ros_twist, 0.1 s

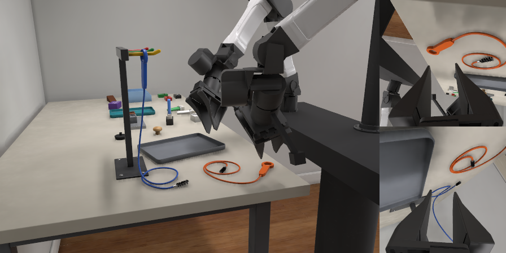R 410 -84 75, 40 65 -65, -46 76 47, 32. L 339 146 75, -17 -64 -75, 96 6 -27, 36. Camera 643 805 331, -18 -95 -26, -98 19 -3

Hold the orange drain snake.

right_twist: {linear: {x: 0.025, y: 0.055, z: -0.021}, angular: {x: -0.32, y: -0.25, z: 0.30}}
right_gripper: {position: 0.032}
left_twist: {linear: {x: 0.010, y: -0.049, z: -0.012}, angular: {x: 0.03, y: -0.29, z: -0.63}}
left_gripper: {position: 0.036}
